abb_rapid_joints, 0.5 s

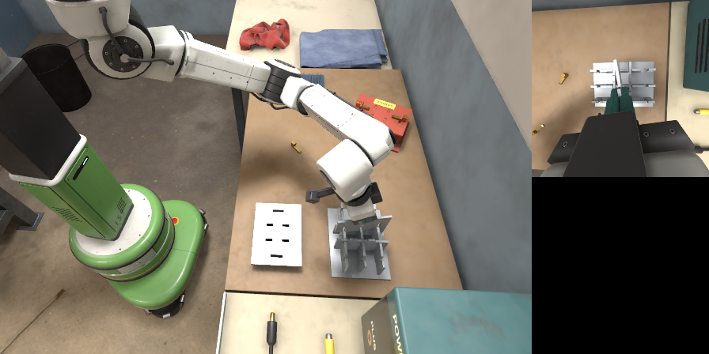R joints -39 56 77 103 -36 -99 -66, 848 -92 160, 39 11 -91, 28 -96 0, 6. Torso joints 564. Base. Camera 699 -463 823, -13 55 -83, 98 18 -3
MoveAbsJ [-38.6,56.2,76.7,103.0,-35.5,-99.3,-66.1], vmax, fine, tool0;
g_MoveTo 5.9;
Set_torso [563.7];
Set_base [0.0,0.0,0.0];

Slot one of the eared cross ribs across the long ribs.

MoveAbsJ [-29.9,56.9,75.7,96.0,-35.6,-93.8,-61.6], vmax, fine, tool0;
g_MoveTo 0.0;
Set_base [0.1,0.1,0.0];
